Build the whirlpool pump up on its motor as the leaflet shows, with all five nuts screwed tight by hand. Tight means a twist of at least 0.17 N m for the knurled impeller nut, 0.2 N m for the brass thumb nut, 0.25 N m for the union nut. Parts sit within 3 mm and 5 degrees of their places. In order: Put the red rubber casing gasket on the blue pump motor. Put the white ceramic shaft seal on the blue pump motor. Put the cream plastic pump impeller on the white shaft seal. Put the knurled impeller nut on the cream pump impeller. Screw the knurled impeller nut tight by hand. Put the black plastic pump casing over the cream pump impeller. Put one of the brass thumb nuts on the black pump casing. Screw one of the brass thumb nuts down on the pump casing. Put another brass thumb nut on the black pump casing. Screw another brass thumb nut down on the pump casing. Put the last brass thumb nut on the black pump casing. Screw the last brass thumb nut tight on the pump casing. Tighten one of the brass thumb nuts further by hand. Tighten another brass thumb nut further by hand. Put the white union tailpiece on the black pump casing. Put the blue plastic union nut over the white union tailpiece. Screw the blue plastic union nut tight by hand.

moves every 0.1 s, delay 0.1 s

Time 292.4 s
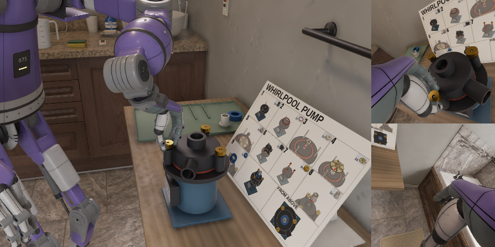C527 R429592351500600500589500455096t515488623i521606624m504606625r487607622e354586389 L491597420500600500436499423019t516471624i523437624m506437625r490460565e481531472

L502500500500558500500i499509497m500511496r500500497
L502500500500559500500t500479492e517479540
L502499500500559500500t499479493i499508498m500509496r500500497
L502500500500559500500t499480494i499507499m500508497e512482547
L502500500500559500500t499482494i499506498r500499497
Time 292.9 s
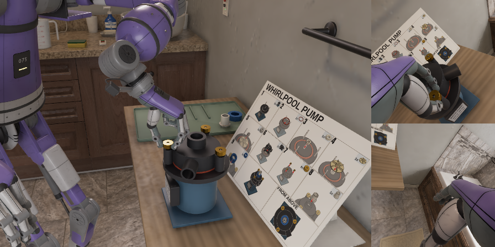C527 R429592351500600500589500455096t515488623i521606624m504606625r487607622e354587389 L491597420500600500401500515017t517471624i524438624m505439625r490460560e490521490

L501500500499559501500t498483495i499505498m501506497e505482542
L501501500499558501500t498485496i499504499m501506498r500499498
L500501500500556501500r500499499e499471513
L501500499499544500500t498486496m500506498r500499499
L501500499499527500500t498487496r500499499
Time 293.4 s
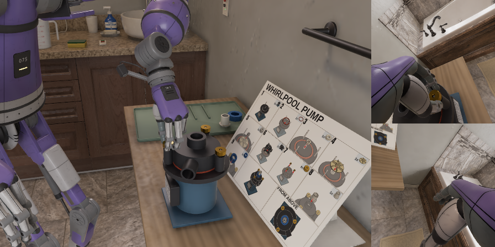C527 R429592351500600500589500455096t515488623i521606624m504606625r487607622e354587389 L491597420500600501461499592018t516470624i524437625m506437625r490458557e492511507

L501500499499515501500e495478485
L501501499500511501500t498488497i499504499m500506498
L500501500500511501500r500499500e492477479
L500501498500510500500t498488497m500505498e496490488
L501501497500510499500
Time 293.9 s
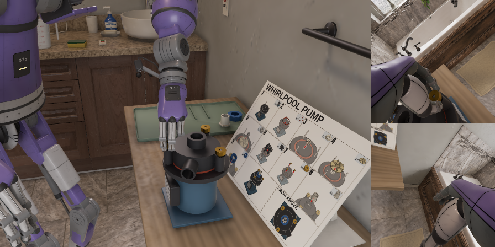C527 R429592351500600500589500455096t515488623i521606624m504606625r487607622e354586389 L491597420499600500494500600018t515471624i524438625m506438625r490457556e489499499

L501500499500511499500t498488497i499503499
L502500500500511500500
L502500499500511500500t498488497i500502499m500503499
L501500499499510500500t498489497e504530515
L501500499499507501500
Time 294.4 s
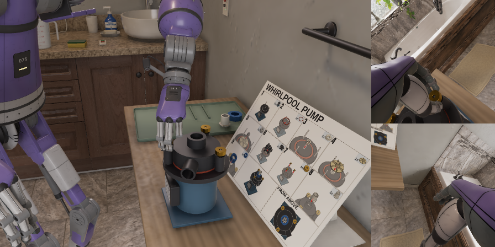C527 R429592351500600500589500455096t515488623i521606624m504606625r487607622e354586389 L491597420500600501513499599018t515471624i523438625m506438625r490457556e492509506

Li499503499
L501500499500501500500
Lt499488496i499504499m500504498
Lt499489497i499503499m500504499
Lt499496499i500501500m500502500
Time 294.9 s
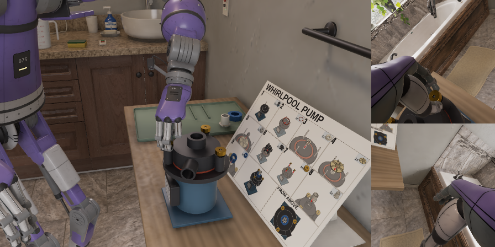C527 R429592351500600500589500455096t515488623i521606624m504606625r487607622e354587389 L491597420500600500519500598019t515471624i524437625m506438625r490457556e492515509

L501500499500499500500t500501500i500499500m500499500
L501500499500494500500t500501500i500499500
L500500499500489500500t500502500i500498500m500498500e498479489
L500500499500486500500t500502500i500498500m500497500
L500500500500485500500t500503500i500497500m500496500
L500500501500485500500i500499500e494476484
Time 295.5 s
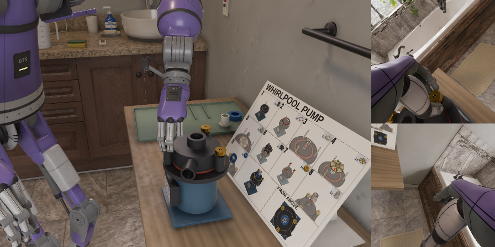C527 R429592351500600500589500455096t515488623i521606624m504606625r487607622e354587389 L491597420500600500504500600025t515475624i524435625m506435625r490457556e491507505

L499500501501485501500t500501500i500499500
L500501500501485501500i500499500m500498500r500502504
L501501500500480500500t500499500i500498500r500501505
L500500500500466499500r500501505
L501499500500452499500r500501505e503534504
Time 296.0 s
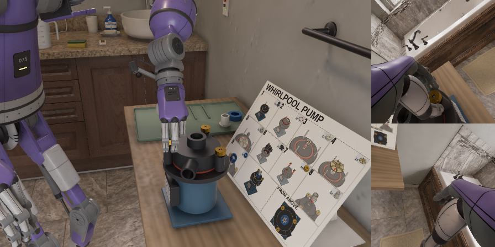C527 R429592351500600500589500455096t515488623i521606624m504606625r487607622e354586389 L491597420499600501474499596029t515476624i524432625m506432625r490458560e491507506

L502498499499444499500r500501505
L502499499499443499500r500501504e498518470
L499501500500442500500
L500500500501441500500e491515454
L499500501501441500500e487512450
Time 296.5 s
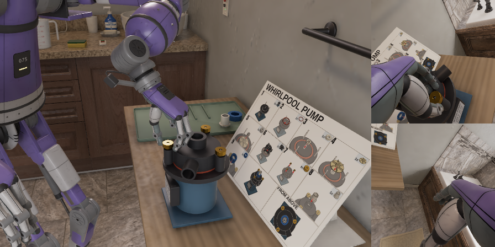C527 R429592351500600500589500455096t515488623i521606624m504606625r487607622e354587389 L491597420500600499405500532029t515476624i524432625m506431625r490459566e491521498

L499501500501440500500e485511452
L499502501501442500500
L499500500501442500500
L498500501501442501500e481512465
L498501500501446501500e482501468
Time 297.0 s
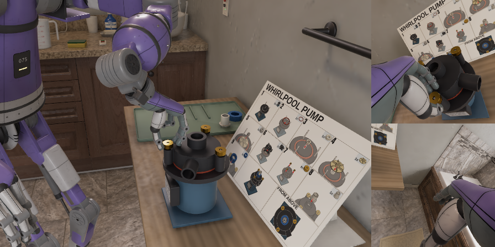C527 R429592351500600500589500455096t515488623i521606624m504606625r487607622e354587389 L491597420500600499424500434029t515476624i524432625m506432625r490459566e484529477

L499500499501464500500
Le495509494
L500500501500498500500t500498500i500501500m500502500e499514503
Lt500495500i500503500m500504500e500511504
Lt500495500m500505500
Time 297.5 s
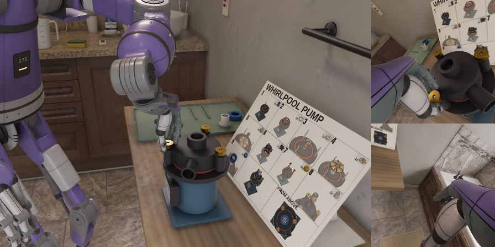C527 R429592351500600500589500455096t515488623i521606624m504606625r487607622e354587389 L491597420500600500458500409027t515474624i524432625m506433625r490459566e479533469

Lt500499500i500504500m500505500
L500500500500503500500i500503500m500503500
L501500500500521500500t500496499i500499500m500501499
L501500500500542500500t501486497i499503499m500504498r500500498
L500500500500555500500t501483495i499505498m500506497r500500497e517482527
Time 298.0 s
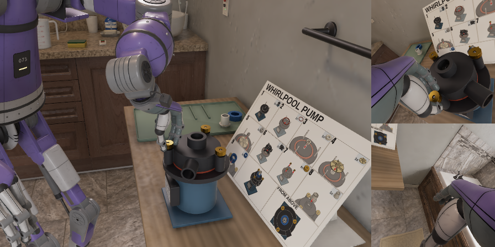C527 R429592351500600500589500455096t515488623i521606624m504606625r487607622e354586389 L491597420500600500441500419022t515473624i524435625m506437625r490459566e480533471

L500500500500558500500t500482494i499506498m500507497r500500497
L501500501500559500500t500482494i499506499m500509497r500500497e518478537
L501500501499558500500t500480493i499506498m499509496r500500497
L501500501499559500500t500478493i499507498m499510496r500500497e515480545
L502500501500559500500t499479493i499506498r500500497
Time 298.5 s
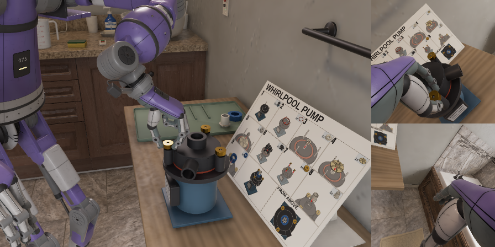C527 R429592351500600500589500455096t515488623i521606624m504606625r487607622e354586389 L491597420500600500400500507018t517470624i523438624m506437624r490459561e489524487

L502500501500559500500t498480493r500499497e508483546
L502500501500559500500t498481494m500508497
L502500501500558501500e502479530
L501501501500556501500t497482494i500505498r500499498e499470512
L502501500499542501500t497483494
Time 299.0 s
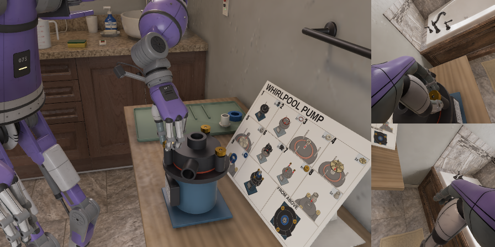C527 R429592351500600500589500455096t515488623i521606624m504606625r487607622e354586389 L490597420500600501455499589017t517470624i523437624m506437625r490458557e492515506

L502500499498526500500i499505499r500499499
L502500499499517500500
L501500500500514501500t497482494
L503500498500512500500
L503500497499512499500
